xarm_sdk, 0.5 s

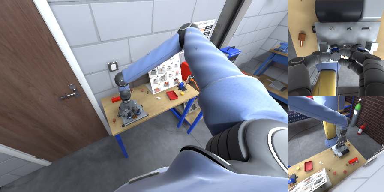R 630 -148 72, 0 -1 -100, -4 -100 1, 20, tips 0 -25 158, 15 18 160, -15 17 161. Base. Camera 130 -41 812, 62 -31 -72, -44 -90 0
arm.set_servo_cartesian([630.1, -147.7, 71.9, 179.5, 0.2, -2.0])
arm.set_gripper_position(109)
arm.move_thumb(0.0, -24.6, 158.5)
arm.move_index(15.2, 17.6, 160.4)
arm.move_middle(-15.2, 17.5, 160.6)
base.move(0.0, 0.0, 0.0)

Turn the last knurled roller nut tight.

arm.set_servo_cartesian([631.8, -147.0, 72.4, 179.5, -0.1, -58.9])
arm.set_gripper_position(28)
arm.move_thumb(0.0, -8.9, 149.8)
arm.move_index(15.2, 3.6, 152.4)
arm.move_middle(-15.2, 3.3, 152.5)
